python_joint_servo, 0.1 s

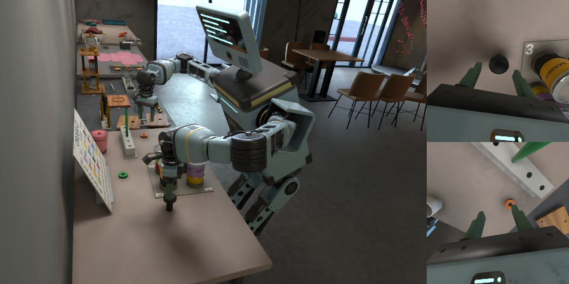R joints 134 71 -111 115 -86 84 -7, 439 -373 136, 0 1 -100, 75 -66 -1, 58. L joints 128 44 -112 113 93 -74 47, 460 202 98, 0 -1 -100, -33 -94 1, 68. Torso joints 412. Base. Camera 715 1095 784, -37 -81 -46, -93 37 10
right.servo_j([2.345, 1.240, -1.944, 1.999, -1.500, 1.462, -0.120])
right.gripper.move(0.058)
left.servo_j([2.238, 0.771, -1.949, 1.975, 1.626, -1.298, 0.828])
left.gripper.move(0.068)
torso.move(0.412)
base.move(0.000, 0.000, 0.000)

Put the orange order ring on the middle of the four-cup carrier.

right.servo_j([2.268, 1.294, -1.968, 1.937, -1.565, 1.394, -0.227])
